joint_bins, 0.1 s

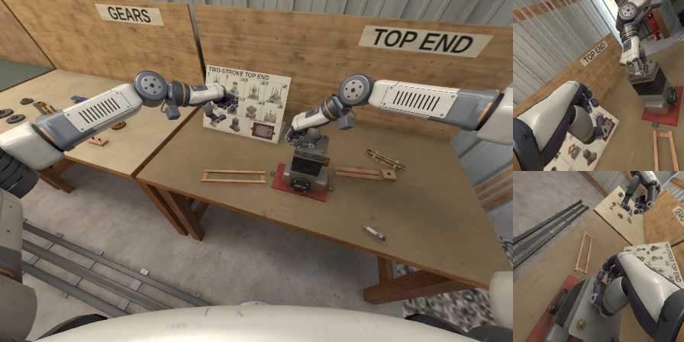R joints 101 45 -108 92 119 -48 -37, 573 -141 217, 0 -1 -100, 30 95 -1, 1, tips 18 34 106, 19 58 108, 6 44 67, -10 40 60, -21 40 54. L joints 81 46 -79 89 121 -34 -41, 639 84 292, 22 -45 -87, -39 77 -50, 10, tips 18 -29 106, 18 -65 108, 6 -44 74, -10 -40 66, -21 -39 59. Torso joints 766. Base. Head 0 50. Camera 127 -1 632, 64 0 -77, 0 -100 0

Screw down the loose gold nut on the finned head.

142 126 110 138 108 142 173 1 128 128 128 128 128 128 128 128 127 128 128 126 128 128 127 128 128 128 128 128 128 128 28 128 128 128 128 128 128 128 128 128 128 128 128 128 128 128 128 128 128 128 128 128
